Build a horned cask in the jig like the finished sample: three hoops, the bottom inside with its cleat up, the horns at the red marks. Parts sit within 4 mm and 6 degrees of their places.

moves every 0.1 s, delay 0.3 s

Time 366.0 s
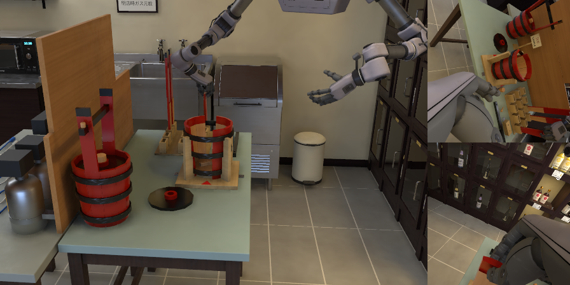C521 R489649783504596527600498492008t515533625i521555627m505557626r489540566l473538559e511575824 L602611678437508577554433551096t515512623i526395624m505394625r484394622l460398603e707576708

Rt504537482i498479491m500486490r500500497l500500497
Rt506542478i498475488m500482489
R500499500t506540478r500500497
R500494500r500500497l500500498
R500486500l500500498
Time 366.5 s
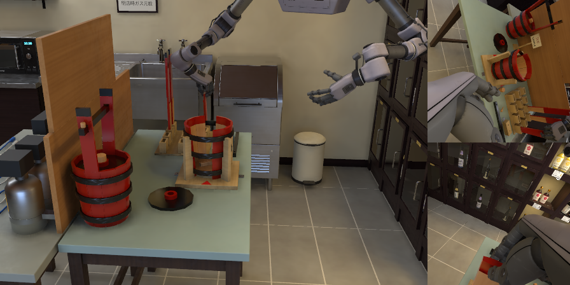C521 R489649783504596527600498492004t515535625i521553626m505554625r489540564l473538558e511575824 L602611678437508577554433551096t515512623i526395624m505394625r484394622l460398603e707576708

R499477500r500500497l500500498
R499471500t507539479l500501498
R499467499500501500500
R499467497500502500500r500501498l500501498
R498469483500508500500
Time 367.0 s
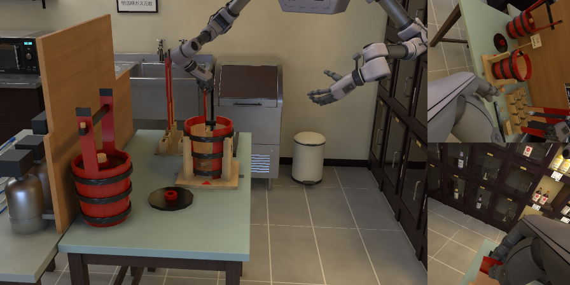C521 R489644783504596527600498492003t514536624i521553626m505554625r489540560l473538555e507570827 L602611678437508577554433551096t515512623i526395624m505394625r484394622l460398603e707576708

R497471466500516500500
R496475456500521501500i498474488r500501498l500501498
R495475452500522501500
R495477451500521501500
R495478451500521502500
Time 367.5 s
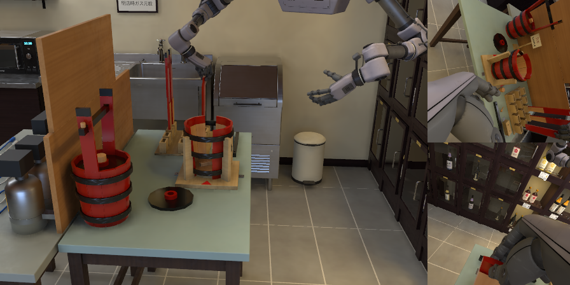C521 R489627775507596527598499480003t514536624i521553626m505554625r488541557l473539552e494552830 L602611678437508577554433551096t515512623i526395624m505394625r484394622l460398603e707577708

R496479450500522502500
R495479449500522501500
R495479448500522501500
R495481450501521501500
R496481451501521501500
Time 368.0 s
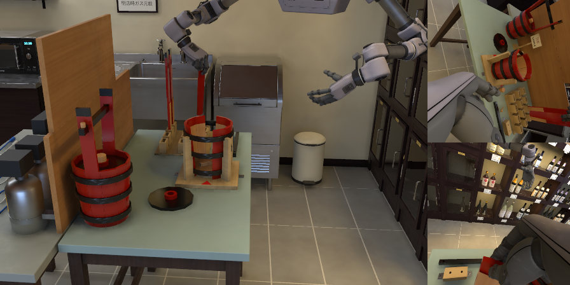C521 R487614748514596524582502442003t514536624i521553626m505554625r488542556l472540550e493560821 L602611678437508577554433551096t515512623i526395624m505394625r484394622l460398603e707577708

R496481449501522502500
R495481449501522502500
R495482448501522501500
R495482448501521501500
R496484449501521502500t508539479r500501500
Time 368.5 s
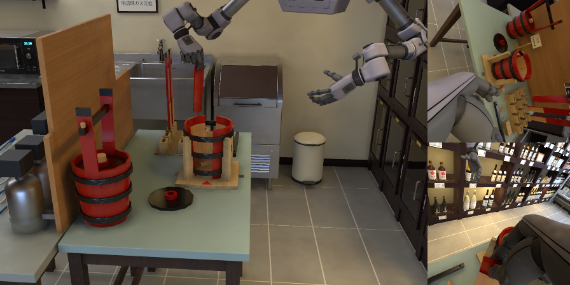C521 R485602720521596518552505414003t514536624i521553626m505554625r488542556l472540550e497576799 L602611678437508577554433551096t515512623i526395624m505394625r484394622l460398603e707577708

R496484449502521502500
R496485448502522501500
R495486449502521501500
R495488448502521501500
R496489446502522501500
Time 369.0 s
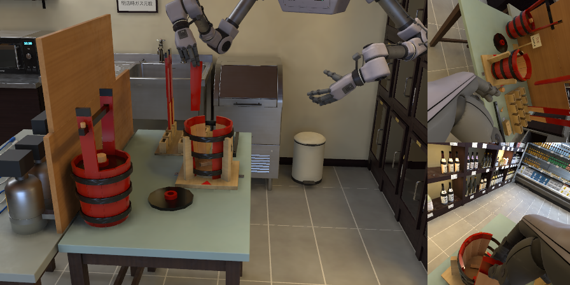C521 R483593691526596511512508401003t515536624i521553626m505554625r488543556l472540550e507585765 L602611678437508577554433551096t515512623i526395624m505394625r484394622l460398603e707577708

R496492448502521501500
R495496447502521501500
R495501448502521502500
R497511457501519502500
R498520473501515501500
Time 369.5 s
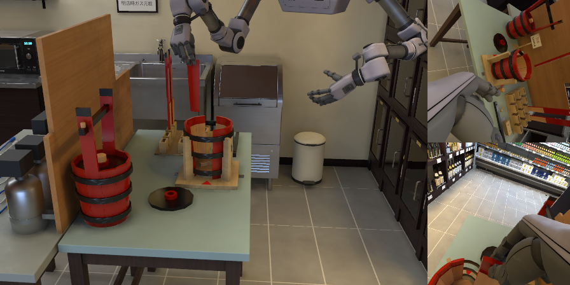C521 R481586662530595503472512405003t515536624i521553626m505554625r488543556l472540550e520578734 L602611678437508577554433551096t515512623i526395624m505394625r484394622l460398603e707577708

R499518488501509501500
R499508496
hold
hold
hold
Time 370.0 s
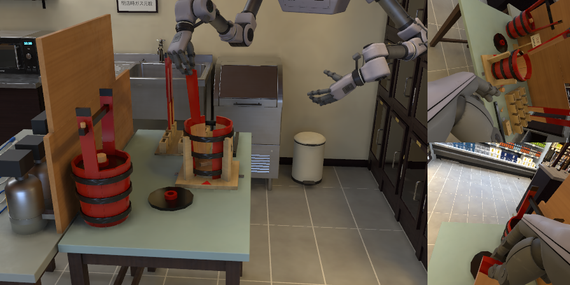C521 R480591642530595497445514418003t515536624i521553626m505554625r488543556l472540550e527571721 L602611678437508577554433551096t515512623i526395624m505394625r484394622l460398603e707577708

hold
R501502501498501500500
R501504502497502500500
R502506502496502499500
R501507501496502499500
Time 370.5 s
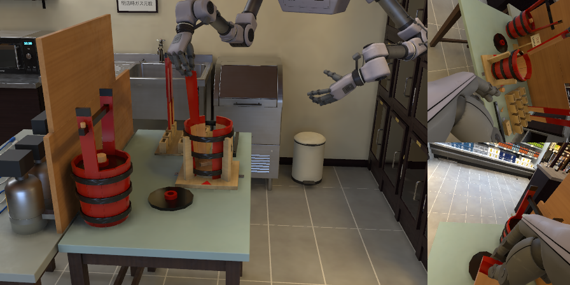C521 R479591642529596496445513418003t515536624i521553626m505554625r488543556l472540550e527571721 L602611678437508577554433551096t515512623i526395624m505394625r484394622l460398603e707576708

R502519502
R502532503
R502544504
R502550504
R503552505499500501500
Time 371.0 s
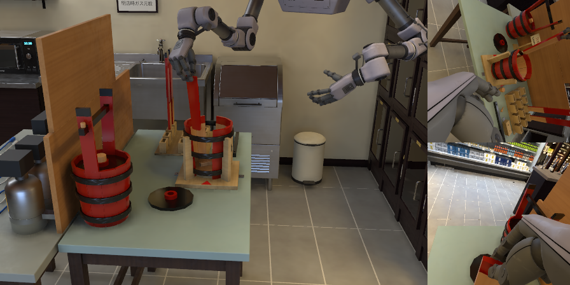C521 R480598643529595490442509419003t515536624i521553626m505554625r488543556l472540550e530576725 L602611678437509577554433551096t515512623i526395624m505394625r484394622l460398603e707576708

R503552505
R503548504499500501500
R502540503t508540479i498474487m500484491
R502533503
R501523502499501501500
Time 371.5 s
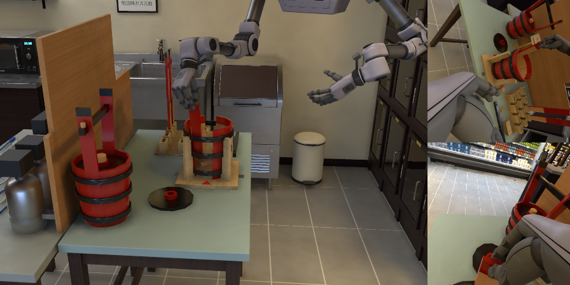C521 R482626645529595489443509419003t515536624i521553626m505554625r488543556l472540550e533583732 L602611678437508577554433551096t515512623i526395624m505394625r484394622l460398603e707576708

R500511501498500501500
R500504501498500501500
R500501500498500502500
R501501500
R501504501499500501500
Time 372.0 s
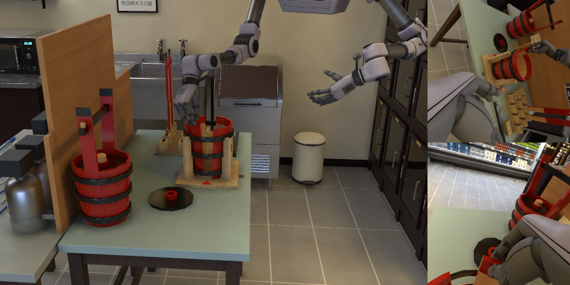C521 R482639646528595487442506418003t515536624i521554627m505554625r488543556l472540550e534585734 L602611678437508577554433551096t515512623i526395624m505394625r484394622l460398603e707576708

R500508501
R500513501501500499500
R499516501502500498500
R499515501
R500512501
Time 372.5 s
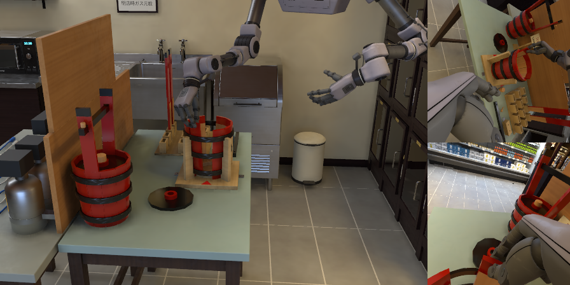C521 R483642647526595486442504418003t516536624i521554627m505554625r488543556l472540550e535586736 L602611678437508577554433551096t515512623i526395624m505394625r484394622l460398603e707576708

R501507501501500500500
hold
hold
hold
hold
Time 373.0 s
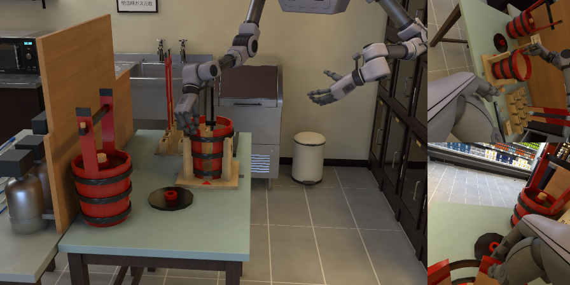C521 R482648647528595488442506418003t516536624i521554627m505554625r488543556l472540550e533584735 L602611678437508577554433551096t515512623i526395624m505394625r484394622l460398603e707576708

R500501500t505530486i498479491m500487493
R499501499t502511497i499493498m500496498
R499501498t500499500i500501500m500501500
R499500498
Rt500500499i500501500m500501500
R499497499i500501500m500501500
R498487498t500499499i500503500m500503500
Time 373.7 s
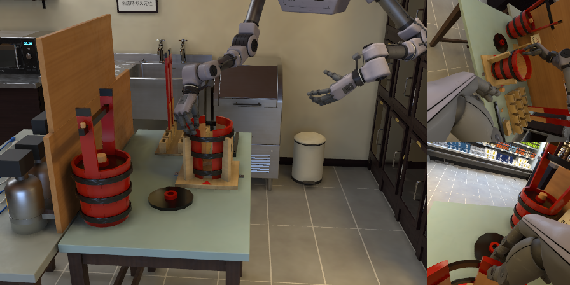C521 R482648647528595488443507418006t515533625i521554627m505554625r488543556l472540550e532584734 L602611678437508577554433551096t515512623i526395624m505394625r484394622l460398603e707576708

R498476498t500496500i501509500m500507500r500499503l500499503
R497471500501501501500t500493499i501512499m500510500r500499505l500499504
R495472505503501503500t500492500i501513499m500511500r500499505l500499504
R489480518509503510500t500493500i501509499m500509500r500499506l500499505
R482488532515505518500t500497500r500499505l500499504
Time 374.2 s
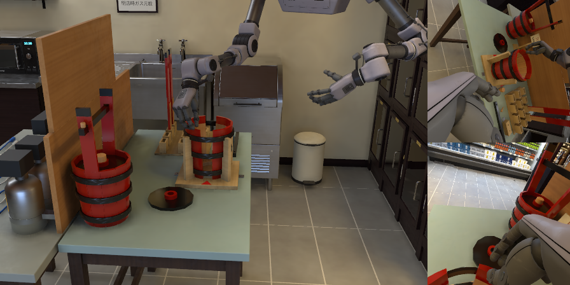C521 R481640646527595488442506419015t515530624i522560627m505559625r488542557l472539552e533584734 L602611678437508577554433551096t515512623i526395624m505394625r484394622l460398603e707576708

R479495540519506521500r500499504l500499504
R478498543520506521500
R480498543520505521500
R482498543521504521500r500500501
R484497543522504521500
